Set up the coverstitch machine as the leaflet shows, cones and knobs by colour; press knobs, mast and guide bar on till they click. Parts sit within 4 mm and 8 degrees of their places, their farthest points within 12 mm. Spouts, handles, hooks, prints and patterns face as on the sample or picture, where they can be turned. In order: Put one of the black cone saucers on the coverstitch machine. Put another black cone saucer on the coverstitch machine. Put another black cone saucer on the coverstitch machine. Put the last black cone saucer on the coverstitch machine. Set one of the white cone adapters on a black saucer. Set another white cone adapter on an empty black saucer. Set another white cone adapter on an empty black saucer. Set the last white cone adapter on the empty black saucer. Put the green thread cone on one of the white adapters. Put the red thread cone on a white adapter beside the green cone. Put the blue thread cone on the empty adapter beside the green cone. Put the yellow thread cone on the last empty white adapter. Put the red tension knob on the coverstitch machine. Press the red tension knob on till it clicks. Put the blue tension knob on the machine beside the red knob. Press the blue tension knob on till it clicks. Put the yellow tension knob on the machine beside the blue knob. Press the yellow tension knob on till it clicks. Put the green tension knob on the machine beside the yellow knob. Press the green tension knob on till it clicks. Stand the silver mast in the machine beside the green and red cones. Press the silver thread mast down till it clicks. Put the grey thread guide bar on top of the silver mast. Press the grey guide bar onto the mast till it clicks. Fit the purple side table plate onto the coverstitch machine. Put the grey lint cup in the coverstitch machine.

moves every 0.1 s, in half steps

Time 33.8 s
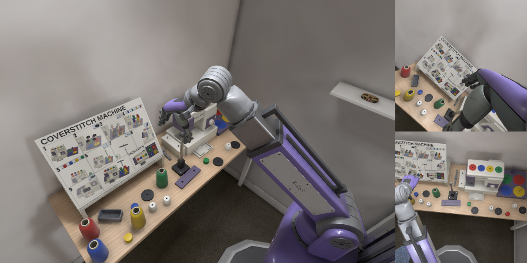C542 R485607371500600500421500562093t515490622i521603619m504605623r487605619l472601598e528572351

R503498500
hold
Ri501500500r500493502l500498501
Ri502500500m501500500r500464501l501481507
Rm502500500r501442485l504457503
Rm502500500r503439464l509440482
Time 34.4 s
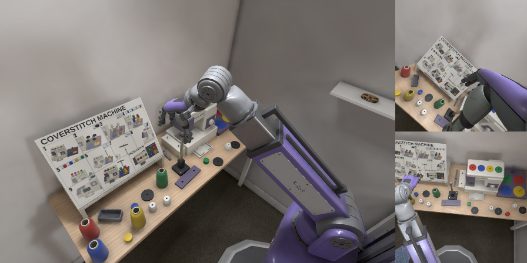C542 R485607371500600500421500562093t515490622i523603619m505605623r487571621l473582605e528572351

Ri501500500r504461462l509451467
Rr503484472
Rr501497489l503492483
Rr500499495
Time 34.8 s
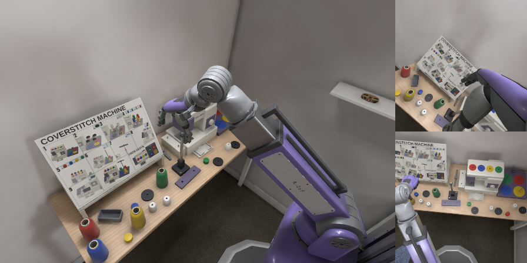C542 R485607371500600500421500562093t515490622i524603619m506605623r491532581l481533573e528572351

R502494503r500499497
R502482503e500482500
R501464502e501464502
R503448500e500450500
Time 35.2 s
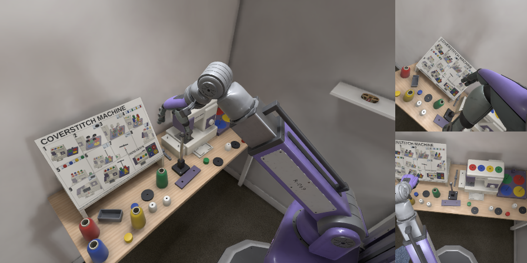C542 R485603371500600500421500562093t515490622i524603619m506605623r491532579l482532571e528569351

R503440500e500442500
R503440500e500442500
R501442502e500444503
R502450503e500450500
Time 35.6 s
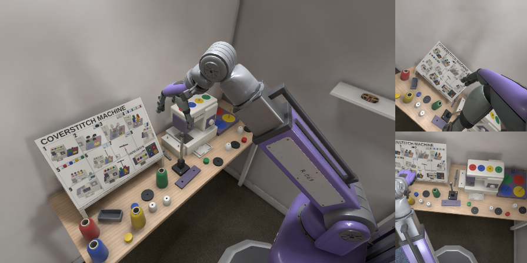C542 R485592371500600500421500562093t515490622i524603619m506605623r491532579l482532571e528557351

R502456503e501456502
R504472502e502472499
R503486500
hold
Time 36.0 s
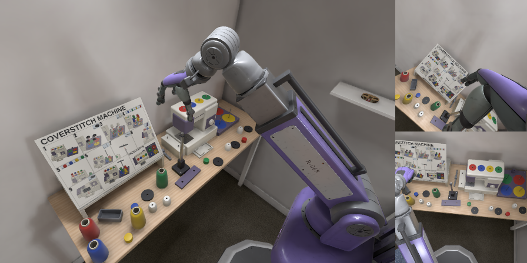C542 R485586371500600500422500562093t515490622i524603619m506605623r491532579l482532571e528551351

hold
hold
hold
B500498500
B502489500
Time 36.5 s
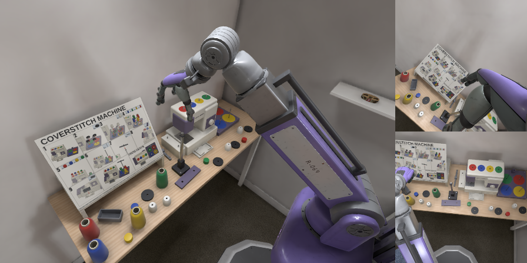C542 R485586371500600500421500562093t515490622i524603619m506605623r491532579l482532571e528551351

B505474500
B507460500
B509449500
B510444500
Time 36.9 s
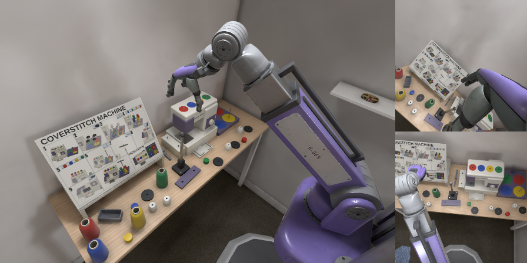C542 R493586386500600500422500562093t515490622i524603619m506605623r491532579l482532571e536551366

B510442500
B509446500
B508453500
B506465500
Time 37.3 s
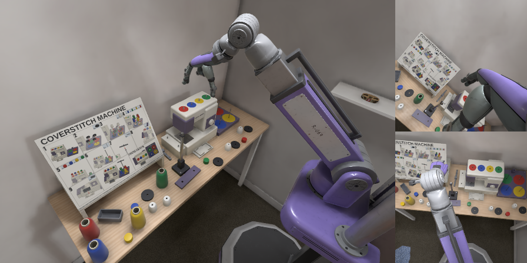C542 R504586406500600500421500562093t515490622i524603619m506605623r491532579l482532571e547551386

B504479500
hold
hold
hold
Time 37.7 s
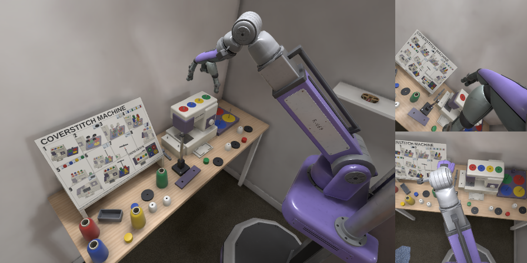C542 R506586411500600500421500562093t515490622i524603619m506605623r491532579l482532571e549551390

hold
hold
R493520498500504500500t500503500i500498501m500497500
R480544490500510500500t500506500i500495502m500494500
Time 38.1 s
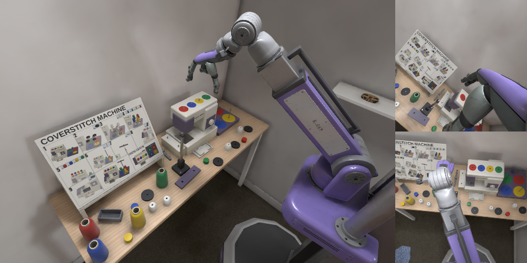C542 R506587410500600500422500563093t515491622i524603619m506605623r491532579l482532571e549552390

R466572483500516500500t500509500i500492502m500491500
R458590479500520500500t500511500i500490503m500489500
R454602477500522500500t500508501i500497501m500496501r500500498l501500499
R450606475500524500500t501532497i499484502m500483499r500499496l501500497
